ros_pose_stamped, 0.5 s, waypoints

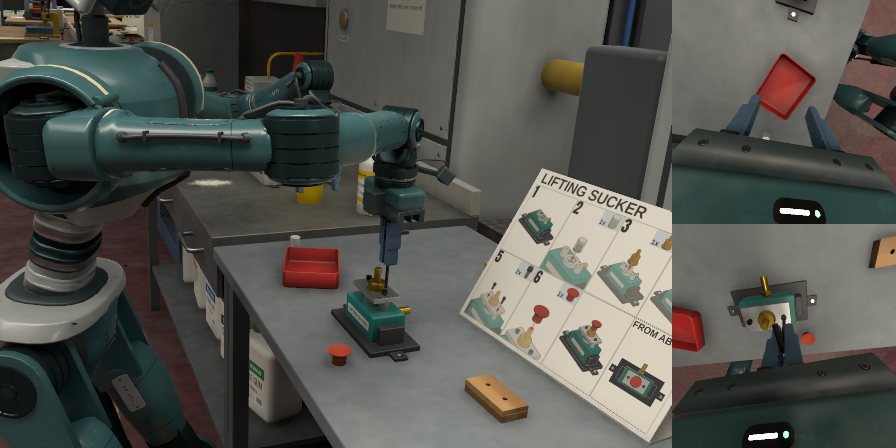R 482 6 150, 0 1 -100, 49 -87 -1, 4. L 350 276 187, 8 -19 -98, -91 -41 0, 64. Base. Camera 417 -1061 547, -2 95 -31, 100 4 5
right_pose: {position: {x: 0.4819, y: 0.0060, z: 0.1496}, orientation: {x: -0.967, y: -0.253, z: 0.000, w: 0.005}}
right_gripper: {position: 0.0044}
left_pose: {position: {x: 0.3501, y: 0.2764, z: 0.1874}, orientation: {x: 0.837, y: -0.538, z: 0.086, w: 0.058}}
left_gripper: {position: 0.0639}
base: {forward: 0.0000, left: 0.0000, turn_left: 0.000}

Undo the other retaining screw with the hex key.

right_pose: {position: {x: 0.4818, y: 0.0061, z: 0.1495}, orientation: {x: -0.944, y: 0.331, z: 0.003, w: 0.004}}
right_gripper: {position: 0.0000}
left_pose: {position: {x: 0.3503, y: 0.2766, z: 0.1877}, orientation: {x: 0.837, y: -0.538, z: 0.086, w: 0.058}}
base: {forward: 0.0003, left: -0.0002, turn_left: 0.000}
